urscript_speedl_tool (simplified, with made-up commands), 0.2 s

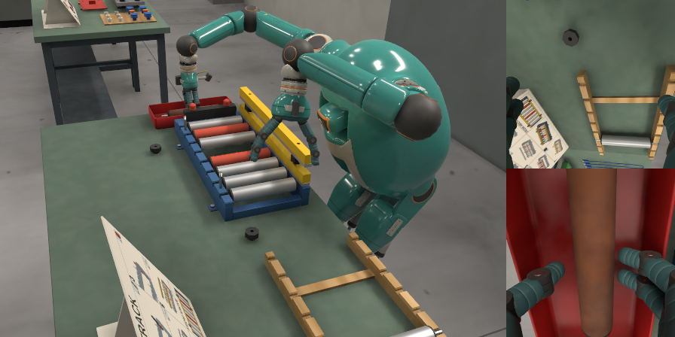R -203 762 1677, 1 100 0, 37 0 -93, 50, tips 0 -34 145, 12 34 147, -12 34 147. L 92 581 1027, -9 94 -33, 98 14 14, 126, tips 0 75 145, 12 -75 146, -12 -74 146. Base. Camera 796, 2 51 86, 100 -3 0

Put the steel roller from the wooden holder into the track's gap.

right: speedl(in_tool([0.002, -0.001, -0.120, 0.04, -0.03, 0.03]), a=5)
right: rq_move(143)
right: set_thumb([0.000, 0.000, 0.000])
right: set_index([0.000, 0.000, 0.000])
right: set_middle([0.000, 0.000, 0.000])
left: speedl(in_tool([0.000, 0.000, 0.000, 0.00, 0.00, 0.00]), a=5)
left: rq_move(0)
left: set_thumb([0.000, 0.000, 0.000])
left: set_index([0.000, 0.000, 0.000])
left: set_middle([0.000, 0.000, 0.000])
set_base([0.000, 0.000, 0.00])
